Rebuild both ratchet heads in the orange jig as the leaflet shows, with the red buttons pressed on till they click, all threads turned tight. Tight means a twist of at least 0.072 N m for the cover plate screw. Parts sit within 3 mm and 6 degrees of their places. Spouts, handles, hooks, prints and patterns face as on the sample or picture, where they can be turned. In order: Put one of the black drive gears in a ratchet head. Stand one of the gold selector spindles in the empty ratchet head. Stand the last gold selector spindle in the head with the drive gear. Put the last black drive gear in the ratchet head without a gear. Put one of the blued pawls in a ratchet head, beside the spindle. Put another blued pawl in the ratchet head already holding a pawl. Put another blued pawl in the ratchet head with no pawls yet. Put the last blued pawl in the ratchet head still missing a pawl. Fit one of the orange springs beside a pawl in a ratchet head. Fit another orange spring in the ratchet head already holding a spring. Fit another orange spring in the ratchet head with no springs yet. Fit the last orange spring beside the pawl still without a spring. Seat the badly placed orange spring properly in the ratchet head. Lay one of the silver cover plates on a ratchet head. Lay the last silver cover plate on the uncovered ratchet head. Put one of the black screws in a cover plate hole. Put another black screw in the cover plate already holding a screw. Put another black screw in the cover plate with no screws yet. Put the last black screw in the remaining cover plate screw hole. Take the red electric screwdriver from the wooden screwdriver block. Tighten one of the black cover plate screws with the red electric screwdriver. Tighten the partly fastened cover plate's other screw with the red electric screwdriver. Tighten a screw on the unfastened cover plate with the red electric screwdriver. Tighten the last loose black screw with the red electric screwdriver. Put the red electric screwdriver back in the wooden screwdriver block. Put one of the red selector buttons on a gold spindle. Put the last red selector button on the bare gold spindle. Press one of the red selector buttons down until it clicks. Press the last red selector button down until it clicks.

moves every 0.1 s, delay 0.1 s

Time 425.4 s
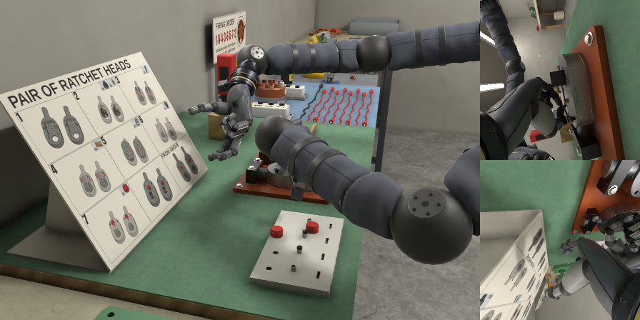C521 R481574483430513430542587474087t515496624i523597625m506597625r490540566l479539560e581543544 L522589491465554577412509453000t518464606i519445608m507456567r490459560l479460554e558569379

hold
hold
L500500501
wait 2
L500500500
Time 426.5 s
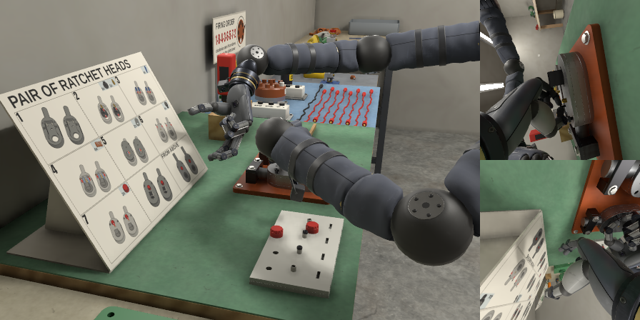C521 R481574483430513430542587474087t515496624i523597625m506597625r490540566l479539560e581543544 L522590491465554577412509454000t518464606i519445608m507456567r490459560l479460554e559570379

hold
hold
hold
Lt500499500i500501499
Lt501500500i500501500
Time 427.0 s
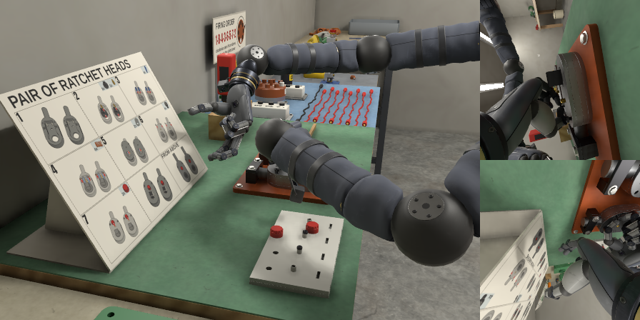C521 R481574483430513430542587474087t515496624i523597625m506597625r490540566l479539560e581543544 L522590491465554577412509454000t518464606i519445608m507456567r490459560l479460554e559570379

Lt500502500i500498500
Lt500503500i500497500
Lt499505500i499495500
Lt500503500i499493500m500500502r500500502l500500502
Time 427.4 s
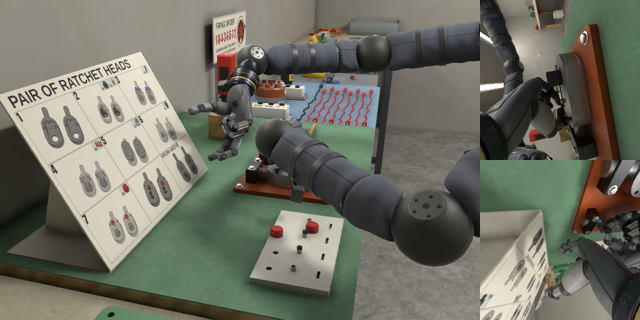C521 R481574483430513430542587474087t515496624i523597625m506597625r490540566l479539560e581543544 L522590491465554577412509454003t518467606i519442608m507456567r490459560l479460554e559570379

Lr500500503
Lm500500502r500499503
Lm500501505r500500502l500500502
Lr500500502
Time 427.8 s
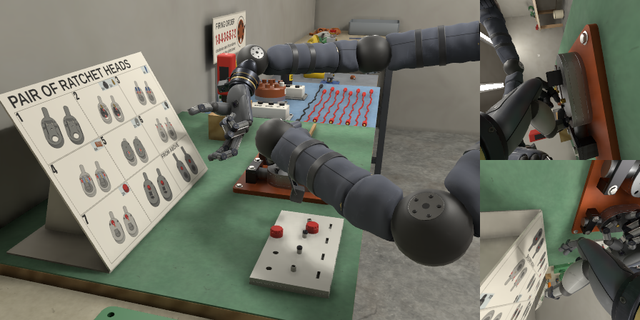C521 R481574483430513430542587474087t515496624i523597625m506597625r490540566l479539560e581543544 L522590491465554577412509454007t518469606i518437608m507456570r490459563l478460557e559570379

L501499500l500500502
L501498500r500500502
L500495500m500499501r500501501
L500491500r500501501e496493499
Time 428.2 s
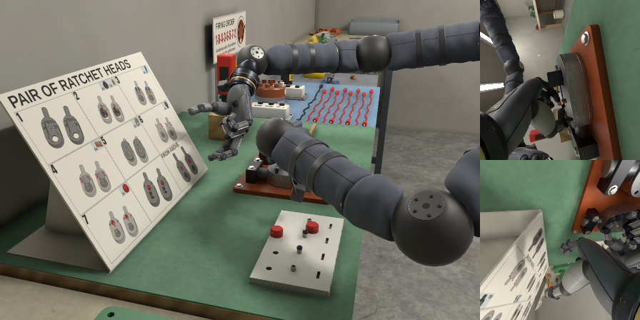C521 R481574483430513430542587474087t515496624i523597625m506597625r490540566l479539560e581543544 L522589491465554577412509454007t518469606i518437608m507457574r490459566l478460559e558570379

L500489500l501501501
L500488500
L500490500
L500494500
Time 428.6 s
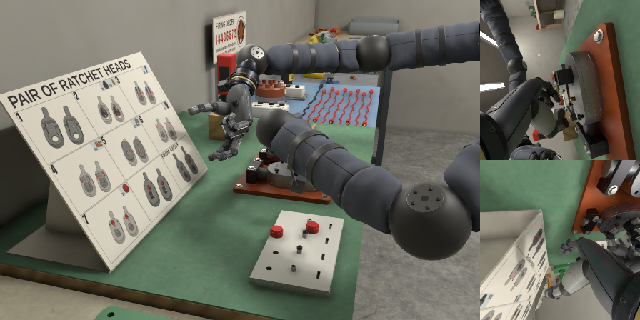C521 R481574483430513430542587474087t515496624i523597625m506597625r490540566l479539560e581543544 L522585491465554577412509454008t518469606i518437608m507456574r490460566l479461560e557567379

L500497500
hold
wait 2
L500499500
L500496500
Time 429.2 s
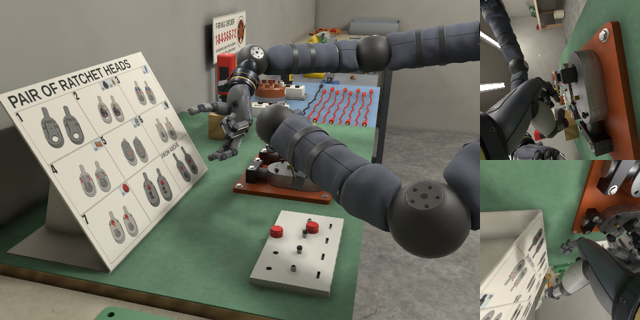C521 R481574483430513430542587474087t515496624i523597625m506597625r490540566l479539560e581543544 L522584491465554577412509454008t518469606i518437608m507456574r490460566l479461560e557567379

L500491500
L501488500
L501490500
L500493500
